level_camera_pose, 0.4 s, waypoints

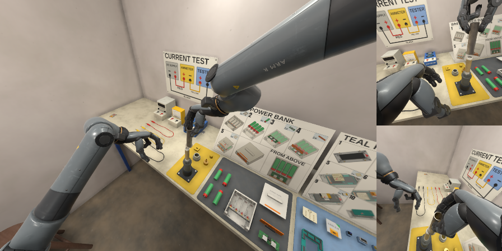R 8 303 359, -35 93 -14, -39 -1 92, 16, tips 17 28 124, 25 62 125, 6 59 125, -13 41 61. L -151 425 356, 41 89 -23, -46 -2 -89, 60, tips 17 -8 124, 27 -85 125, 6 -85 125, -13 -40 66. Base. Head 3 38. Camera 574, 0 61 79, 100 0 0
R502576340465593486461499592016t500500500i500500500m500500500r500500500 L462606339541589477454498411060t500500500i500500500m500500500r500500500 B500500500 E500500

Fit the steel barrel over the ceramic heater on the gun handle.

R501577339461591484459499591000t501505499i500498500m500497499 L462606339541589478456499410059i500499500r500500501 E504500
